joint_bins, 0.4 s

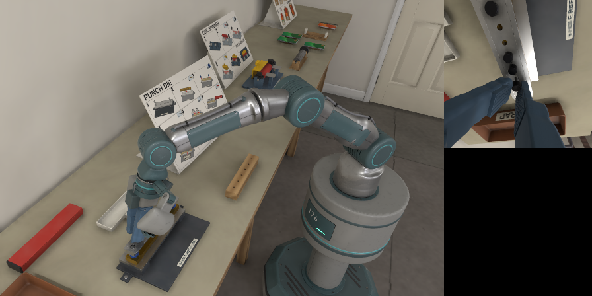R joints 3 50 53 8 59 -14, 819 -8 100, 30 11 -95, -14 99 7, 10. Torso joints 36. Base. Camera 940 584 820, -41 -69 -60, -88 47 6

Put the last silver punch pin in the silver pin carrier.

128 129 129 128 126 128 1 128 128 128 128
